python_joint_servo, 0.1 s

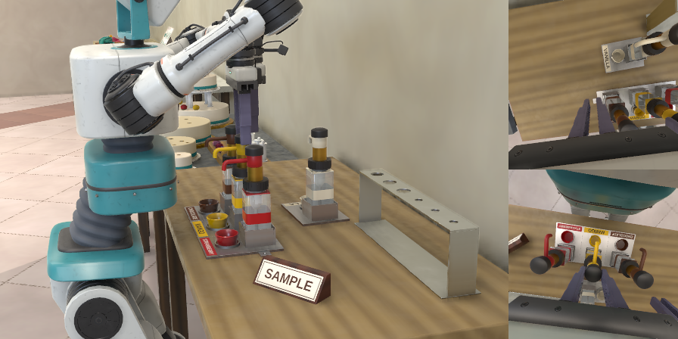R joints 125 16 -97 114 -59 80 94, 302 -9 1037, 1 1 -100, 1 100 1, 38. L joints 103 47 -82 119 106 -101 -106, 367 179 1023, 0 0 -100, 0 -100 0, 16. Torso joints 341. Base. Camera -25 -1520 1364, 22 94 -25, 97 -23 -3
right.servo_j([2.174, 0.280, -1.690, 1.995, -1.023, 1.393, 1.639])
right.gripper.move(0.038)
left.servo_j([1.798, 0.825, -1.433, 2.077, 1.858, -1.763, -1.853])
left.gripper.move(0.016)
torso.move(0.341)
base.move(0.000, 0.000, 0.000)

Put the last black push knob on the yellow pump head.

right.servo_j([2.166, 0.277, -1.697, 1.996, -1.027, 1.388, 1.638])
right.gripper.move(0.028)
left.servo_j([1.799, 0.824, -1.432, 2.074, 1.859, -1.764, -1.855])
